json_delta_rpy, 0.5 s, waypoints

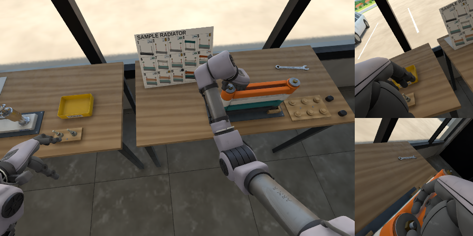R 583 -379 250, 0 0 -100, 11 -99 0, 13, tips 15 26 108, 23 66 109, 5 44 73, -11 40 65, -27 38 58. L 450 311 336, 0 -20 -98, -100 0 0, 96, tips 15 12 123, 26 -105 124, 5 -106 125, -16 -106 122, -40 -102 103. Base. Head -17 64. Camera 219 -18 873, 42 -13 -90, -30 -96 0

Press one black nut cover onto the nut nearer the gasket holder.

{"right": {"position": {"x": 0.0, "y": 0.0, "z": 30.0}, "rotation": {"roll": 0.0, "pitch": 0.1, "yaw": 0.0}, "grip": 0.13, "thumb": {"thumb_x": 0.3, "thumb_y": 0.7, "thumb_z": 0.0}, "index": {"index_x": 0.5, "index_y": -0.7, "index_z": 0.0}, "middle": {"middle_x": 0.0, "middle_y": 0.3, "middle_z": 1.0}, "ring": {"ring_x": -0.2, "ring_y": 0.1, "ring_z": 0.0}, "little": {"little_x": -0.1, "little_y": -0.6, "little_z": 1.1}}, "left": {"position": {"x": 0.1, "y": -0.1, "z": 0.4}, "rotation": {"roll": 0.1, "pitch": 0.1, "yaw": 0.1}}, "base": {"forward": 0.3, "left": -0.2, "turn_left": 0.0}, "head": {"pan": 0.1, "tilt": 0.0}}
